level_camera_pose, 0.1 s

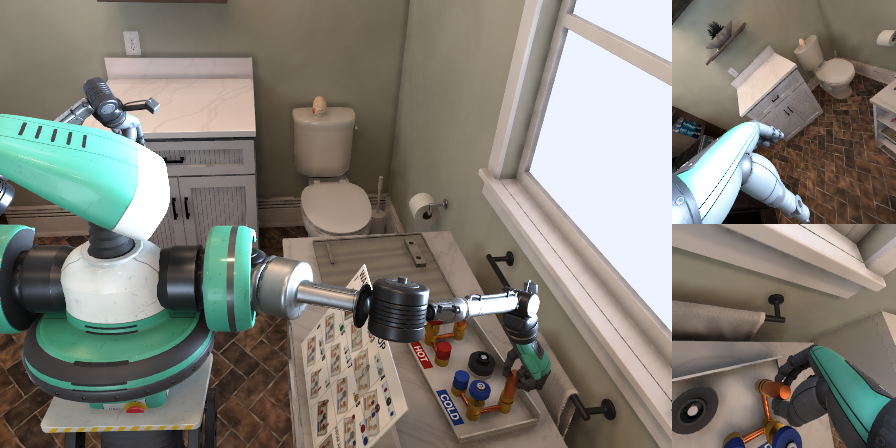R 447 957 827, -26 95 14, 83 30 -47, 20, tips 13 27 124, 24 61 125, 6 63 125, -10 40 60, -21 40 55. L -472 647 1224, 0 100 0, 6 0 -100, 96, tips 15 12 123, 21 -106 124, 4 -106 125, -13 -107 122, -28 -104 102. Base. Camera 1884, 3 56 83, 100 -4 0
R612739457474595514583530453020t500500500i500500500m500500500r500500500l500500500 L382662556500600500506500400096t500500500i500500500m500500500r500500500l500500500 B500500500

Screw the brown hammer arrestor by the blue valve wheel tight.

R612739457483595525553530421006t503513497i498494498m500492497r500500499l500500498
